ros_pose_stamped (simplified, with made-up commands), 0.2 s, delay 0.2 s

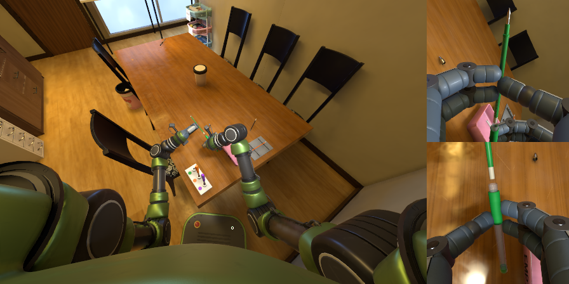R 526 66 100, 57 29 -77, 66 -73 21, 5, tips 0 -12 145, 12 10 147, -12 10 146. L 583 136 152, 82 -56 -11, -25 -53 81, 0, tips 0 8 129, 12 -6 131, -12 -6 131. Base. Camera 102 7 741, 54 5 -84, 9 -100 0
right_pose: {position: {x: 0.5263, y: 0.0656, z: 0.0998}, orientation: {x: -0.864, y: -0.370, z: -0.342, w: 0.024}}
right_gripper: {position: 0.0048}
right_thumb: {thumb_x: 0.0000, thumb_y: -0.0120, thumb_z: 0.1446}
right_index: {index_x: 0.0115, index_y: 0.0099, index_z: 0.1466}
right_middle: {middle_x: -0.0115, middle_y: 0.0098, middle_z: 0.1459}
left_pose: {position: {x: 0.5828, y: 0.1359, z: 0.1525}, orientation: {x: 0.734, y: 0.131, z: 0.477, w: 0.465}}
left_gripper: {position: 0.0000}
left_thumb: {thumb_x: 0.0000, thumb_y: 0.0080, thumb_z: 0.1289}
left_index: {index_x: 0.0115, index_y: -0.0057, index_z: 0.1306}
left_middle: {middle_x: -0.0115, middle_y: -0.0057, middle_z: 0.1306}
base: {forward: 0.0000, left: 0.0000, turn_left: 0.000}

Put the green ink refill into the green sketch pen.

right_pose: {position: {x: 0.5261, y: 0.0655, z: 0.0999}, orientation: {x: -0.864, y: -0.370, z: -0.342, w: 0.024}}
right_gripper: {position: 0.0000}
right_thumb: {thumb_x: 0.0000, thumb_y: 0.0035, thumb_z: 0.1378}
right_index: {index_x: 0.0115, index_y: -0.0049, index_z: 0.1398}
right_middle: {middle_x: -0.0115, middle_y: -0.0019, middle_z: 0.1404}
left_pose: {position: {x: 0.5811, y: 0.1342, z: 0.1519}, orientation: {x: 0.734, y: 0.131, z: 0.477, w: 0.465}}
left_thumb: {thumb_x: 0.0000, thumb_y: 0.0056, thumb_z: 0.1269}
left_index: {index_x: 0.0115, index_y: -0.0035, index_z: 0.1287}
left_middle: {middle_x: -0.0115, middle_y: -0.0036, middle_z: 0.1286}
